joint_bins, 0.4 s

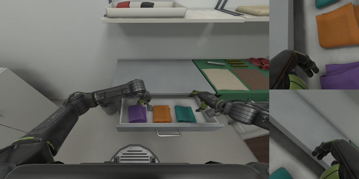R joints 48 100 -76 130 22 -25 68, 391 -368 804, 25 4 -97, 96 14 25, 80, tips 15 0 124, 24 94 125, 7 94 125, -10 40 66, -22 39 60. L joints 59 12 -75 101 44 -85 16, 418 -47 753, 5 33 -94, -49 83 26, 42, tips 15 -18 124, 24 -75 126, 6 -75 125, -10 -40 66, -21 -39 59. Torso joints 315. Base. Head 0 50. Camera 98 -2 1280, 64 0 -76, 0 -100 0

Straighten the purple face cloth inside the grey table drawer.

128 128 128 128 128 128 128 211 128 128 128 128 128 128 128 128 128 128 128 128 128 128 128 139 120 118 115 143 128 84 111 128 128 128 128 128 128 128 128 128 128 128 128 128 128 128 128 128 128 128 128 128
